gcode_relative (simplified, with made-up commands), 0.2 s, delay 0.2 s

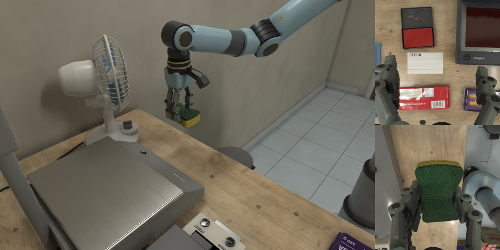R 486 -521 144, -1 0 -100, -100 1 1, 44. L 623 241 199, 50 0 -87, 0 -100 0, 104. Camera 952 -29 536, -59 -59 -54, -70 72 -2

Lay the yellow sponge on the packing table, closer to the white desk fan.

T1 G91 G1 X0.4 Y-0.4 Z-20.1 A0.0 B0.0 C0.0 S42.6
